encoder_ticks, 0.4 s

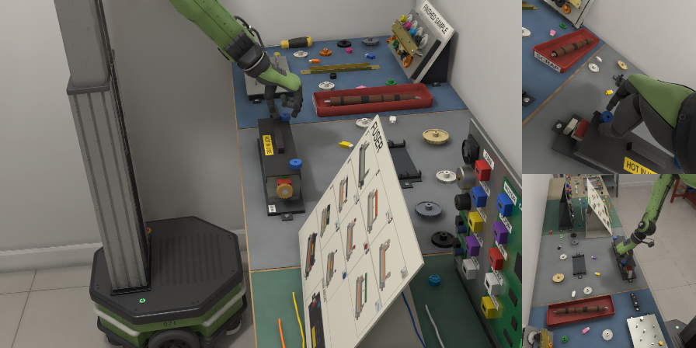R joints -53 98 120 -32 101, 375 -380 99, 0 0 -100, 100 -5 0, 17, tips 15 23 125, 16 67 125, 7 44 71, -10 42 63. Torso joints 816. Base. Camera 176 -1815 843, 8 84 -53, 99 -13 -6
1442,3168,3415,1685,3197,17,15,23,125,16,67,125,7,44,71,-10,42,63,816,0,0,2048

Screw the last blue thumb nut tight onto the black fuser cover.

1442,3169,3414,1686,3197,9,15,30,125,15,65,126,7,43,74,-10,40,65,816,0,0,2048
